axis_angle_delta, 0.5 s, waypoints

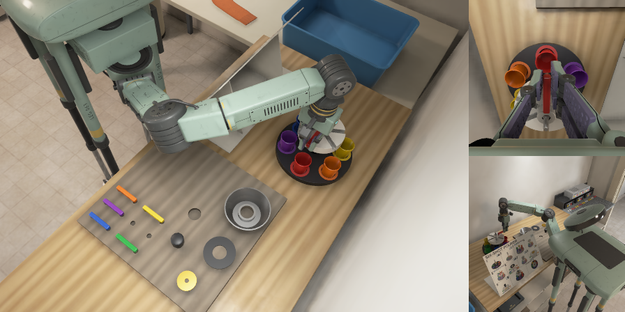R 713 222 1040, 0 -1 -100, -98 -20 0, 11. Base. Camera 958 -302 1826, -37 37 -85, 67 74 4

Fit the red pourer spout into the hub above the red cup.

position: -0.1 0.0 -1.3; rotation: 0.12 -0.24 0.96 0.1; gripper: 0.7
base: 0.0 0.0 0.0
